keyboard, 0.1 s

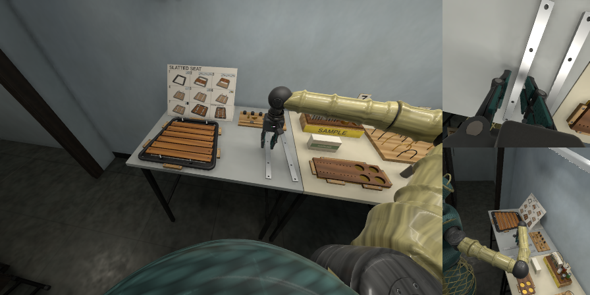R 222 531 565, 0 100 0, 98 0 -19, 31. Base. Head -18 45. Camera 594, 0 71 71, 100 0 0

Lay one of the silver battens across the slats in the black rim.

> d2 f1 s1
